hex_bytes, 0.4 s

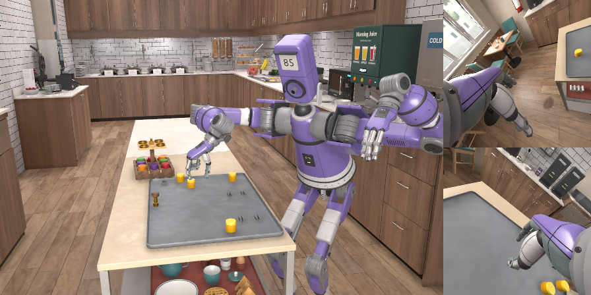R -99 499 1391, 0 100 0, -97 0 -24, 28, tips 15 17 124, 15 77 125, 6 43 74, -10 40 66. L 457 332 1119, 0 100 0, 65 0 76, 96, tips 15 12 123, 21 -106 124, 4 -106 125, -13 -107 122. Base. Camera 632, 0 27 96, 100 2 0

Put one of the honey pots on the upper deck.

C8C6A089A805807812B45800800800800800800800800800800800800800800800800800800000800800800800800800800800800800800800800800800
